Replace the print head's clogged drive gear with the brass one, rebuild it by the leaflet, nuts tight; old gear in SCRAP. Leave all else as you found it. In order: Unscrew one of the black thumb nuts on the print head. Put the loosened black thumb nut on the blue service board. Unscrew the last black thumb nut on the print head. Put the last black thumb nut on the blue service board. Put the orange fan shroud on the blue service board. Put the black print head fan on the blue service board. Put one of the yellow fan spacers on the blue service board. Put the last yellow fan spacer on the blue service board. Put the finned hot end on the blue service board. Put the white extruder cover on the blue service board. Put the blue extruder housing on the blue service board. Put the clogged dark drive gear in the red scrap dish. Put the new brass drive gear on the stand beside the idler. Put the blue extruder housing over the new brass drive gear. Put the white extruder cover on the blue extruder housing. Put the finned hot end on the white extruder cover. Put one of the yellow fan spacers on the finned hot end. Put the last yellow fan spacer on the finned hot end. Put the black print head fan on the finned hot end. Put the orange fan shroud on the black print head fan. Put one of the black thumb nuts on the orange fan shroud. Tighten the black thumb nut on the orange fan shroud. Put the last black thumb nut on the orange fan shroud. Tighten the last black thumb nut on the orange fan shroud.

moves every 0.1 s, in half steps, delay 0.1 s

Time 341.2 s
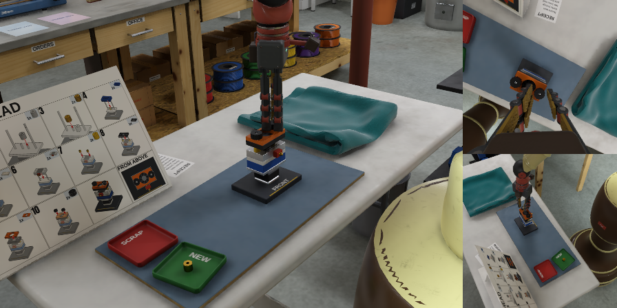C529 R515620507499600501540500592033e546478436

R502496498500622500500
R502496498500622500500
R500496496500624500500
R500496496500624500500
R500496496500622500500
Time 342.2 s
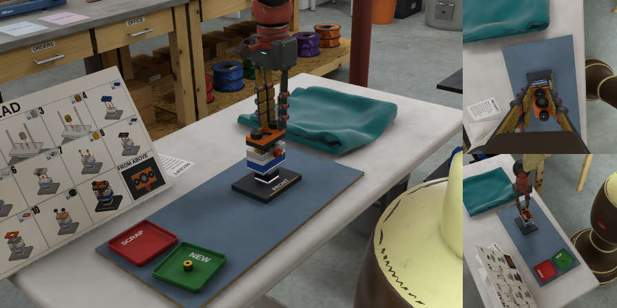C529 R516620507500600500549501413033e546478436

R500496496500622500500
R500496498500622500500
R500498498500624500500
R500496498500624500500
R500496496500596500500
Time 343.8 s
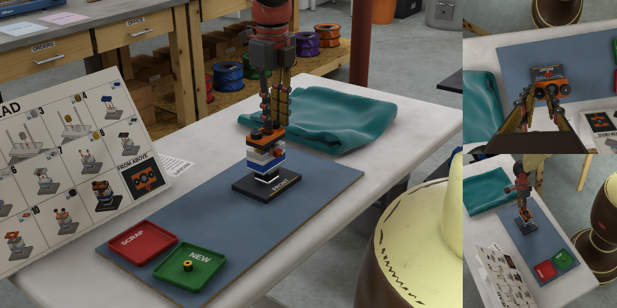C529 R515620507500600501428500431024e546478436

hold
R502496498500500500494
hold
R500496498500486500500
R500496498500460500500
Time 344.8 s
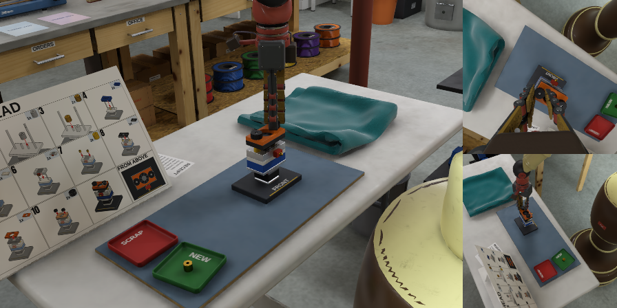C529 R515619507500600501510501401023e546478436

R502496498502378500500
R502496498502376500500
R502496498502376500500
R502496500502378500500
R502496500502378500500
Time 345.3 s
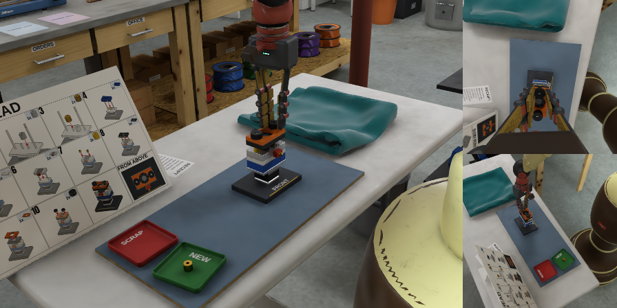C529 R516619507500600500593500464023e546478436

R500496500502378500500
R500496500502376500500
R500496500502376500500
R500496500502378500500
R500496500502378500500
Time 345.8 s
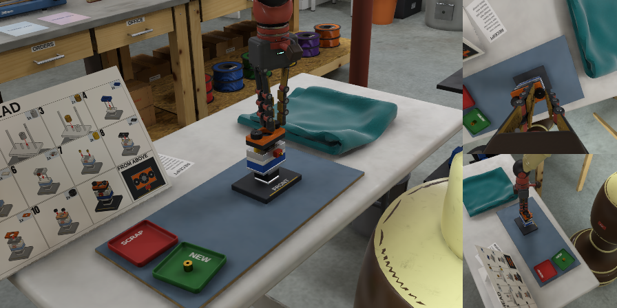C529 R516619507500600500574500568023e546478436

R500496500502378500500
R500496500502378500500
R500496498502378500500
R500496498502376500500
R500496498502376502500
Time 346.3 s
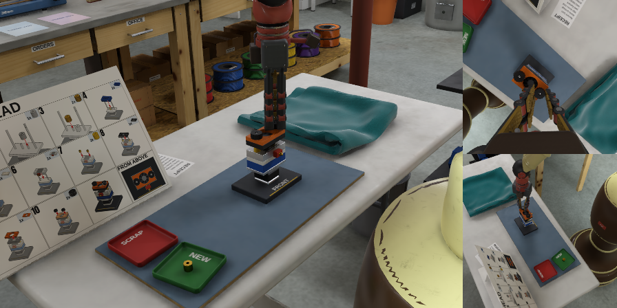C529 R516619507500600500473500596023e546478436

R500496498502378502500
R500494498502378500500
R500494498502376500500
R500494498502376500500
R500494498502404500500
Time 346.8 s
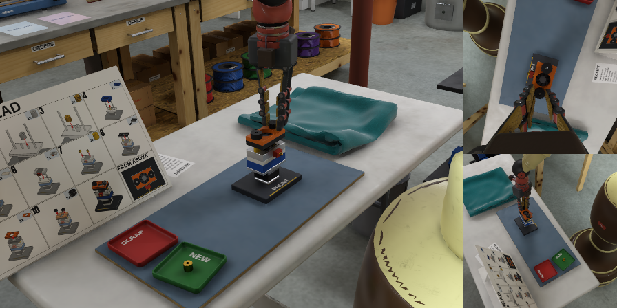C529 R515619507500600500402500518023e546478436

R500494498502452502500
R500496498502486502500
hold
hold
R500496498500500500510
Re493496510
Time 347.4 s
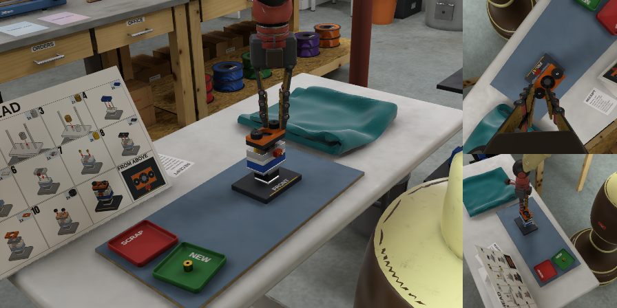C529 R515619507500600500400500496023e546478436

hold
hold
hold
hold
R500496496502516500500
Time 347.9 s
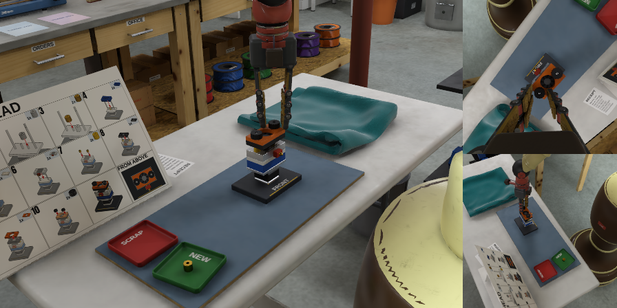C529 R515619507500600500400500496033e546478437

R500496496500542500500
R500496498500572500500
R502496498500600500500
R502496498500616500500
R500496498500622500500
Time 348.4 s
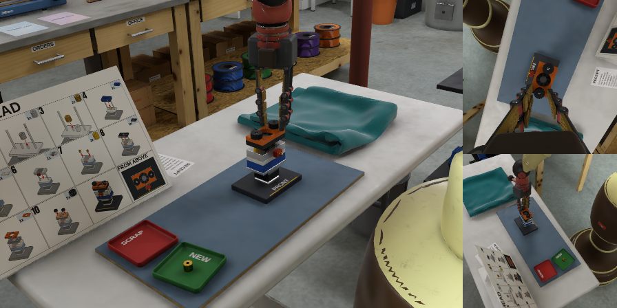C529 R515619507500600501415499552033e546478436

R500496498500622500500
R500496498500622500500
R502496498500622500500
R502496498500622502500
R502496496500622502500
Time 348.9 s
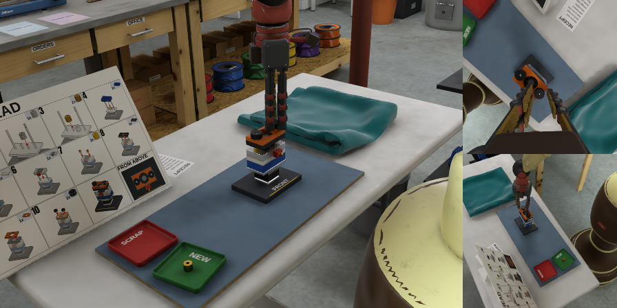C529 R516619507500600501508499600033e546478436

R500496496498622500500
R500498496498622500500
R500498498500622500500
R502496498500622500500
R502494496500622500500
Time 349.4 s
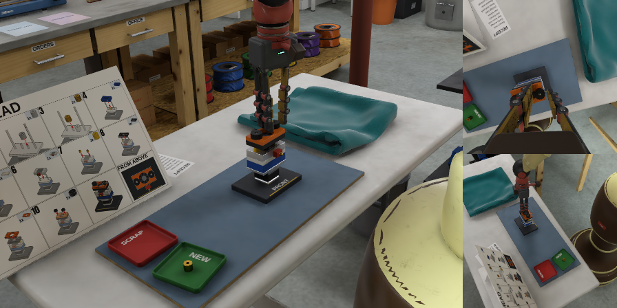C529 R516619507500600501593500538033e546478436

R500496496500624500500
R500496496500624500500
R500498496498622502500
R500496498500622502500
R500496498500622500500
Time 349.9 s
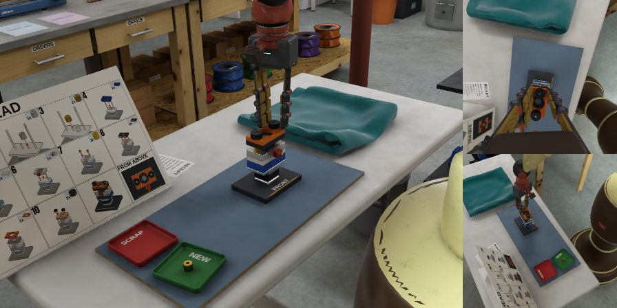C529 R516619507499600500575501434033e546478436

R500496496500622500500
R500496496500622500500
R500496496500622500500
R500496498500622500500
R500498498500622502500
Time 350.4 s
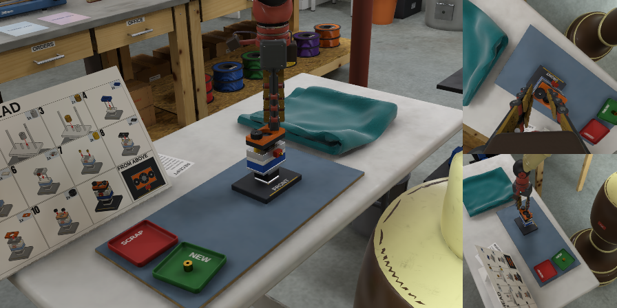C529 R516619507500600501475501403033e546478436

R500496498500596502500
R500496496500550500500
hold
hold
hold
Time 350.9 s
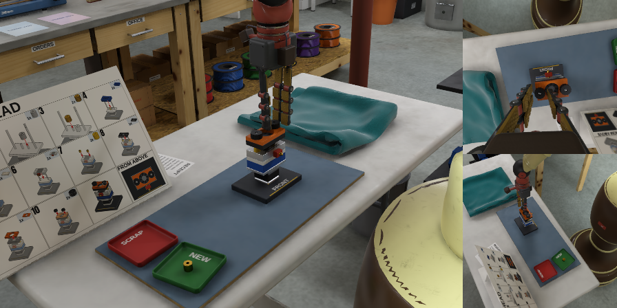C529 R515619507500600501428500431033e546478436

R500496498500500500486
hold
hold
hold
hold
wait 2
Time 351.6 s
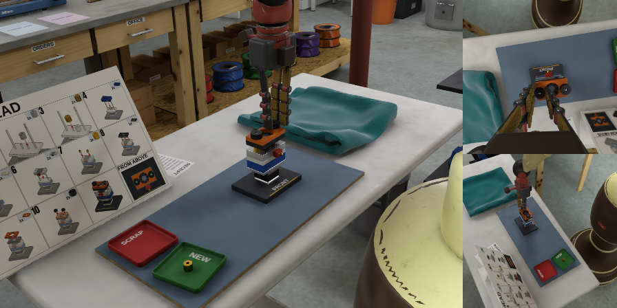C529 R515619507500600501428500431024e546478436

hold
R502496498500484500494
R502496498500458500500
R502496498500428500500
R502496498500402500500
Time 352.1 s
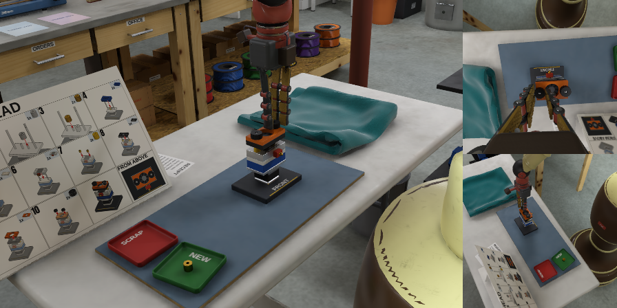C529 R515619507500600500443500418023e546478436

R502496498502384500500
R502496498502378500500
R502496498502376500500
R502496498502376500500
R502496498502378500500
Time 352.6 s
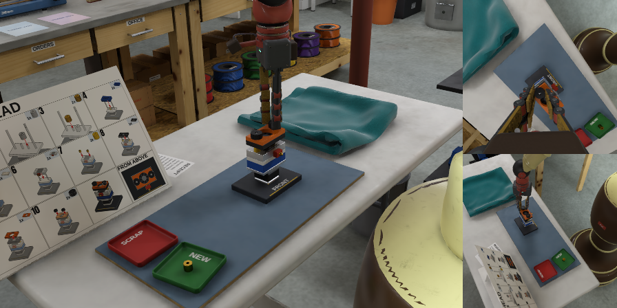C529 R515619507499600500542500409023e546478436

R502496498502378500500
R502496500502376500500
R502496500502376500500
R502496500502378500500
R502496500502378500500
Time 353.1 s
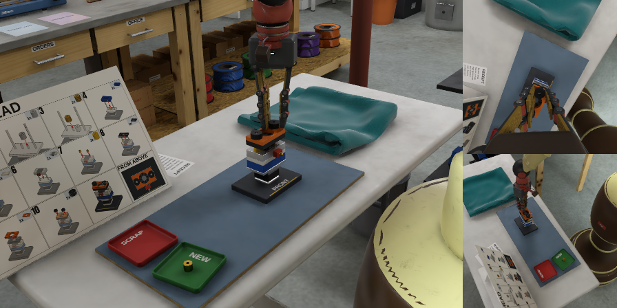C529 R516619507500600500600500497023e546478436

R500496500502376500500
R500496500502376502500
R500496500502378502500
R500496500502378500500
R500496500502376500500
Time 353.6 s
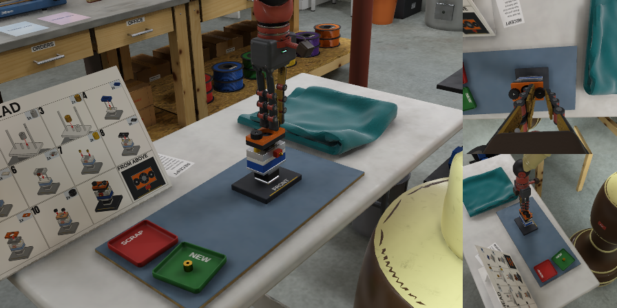C529 R516619507499600500548500588023e547478436

R500496500502376500500
R500496500502376500500
R498496498502376500500
R498496498504378500500
R498496498504378502500
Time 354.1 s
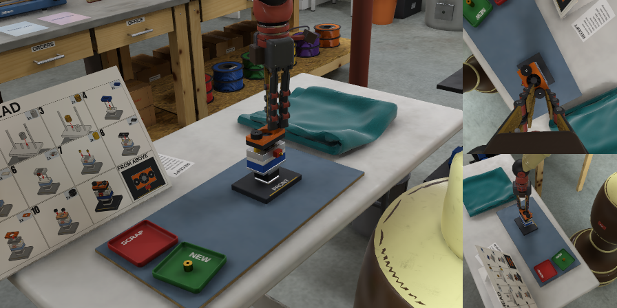C529 R516619507500600500442500582023e546478436

R500496498502378502500
R500496498502378500500
R500496498502404500500
R500496498502450500500
hold
